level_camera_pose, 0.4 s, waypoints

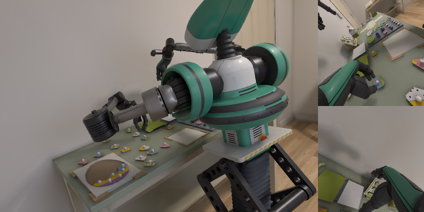R -11 232 1335, 0 100 0, -51 0 86, 96, tips 15 -12 123, 21 106 124, 4 106 125, -13 107 122, -28 104 102. L -168 433 1110, 0 100 -2, -67 -1 -74, 18, tips 15 -30 124, 24 -63 125, 6 -63 125, -10 -41 66, -21 -39 60. Base. Camera 1354, -5 28 96, 99 17 0
R497558584500600500449500586096t500500500i500500500m500500500r500500500l500500500 L458608527500600498433499426018t500500500i500500500m500500500r500500500l500500500 B500500500

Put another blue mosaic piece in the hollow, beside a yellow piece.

L458610530500600499436499423017t499500500i500501500m500501501r500500498l501500499
